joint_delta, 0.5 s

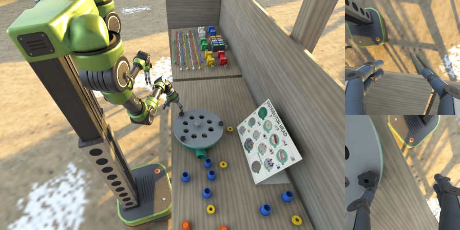R joints -62 19 69 -39 -91 -79, 380 196 943, 1 5 -100, -79 61 2, 121, tips 0 -64 149, 12 74 147, -12 74 147. L joints 50 -18 125 -18 -71 -152, 266 496 1034, -1 -1 -100, 22 98 -1, 79, tips 0 49 145, 12 -47 147, -12 -48 147. Torso joints 826. Base. Camera 177 -750 1888, 14 68 -72, 96 -27 -7

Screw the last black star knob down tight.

R502522466500495525505t500485494i500500499m500500500 L502510487502500498501t500500500i500500500m500500500 B499498498
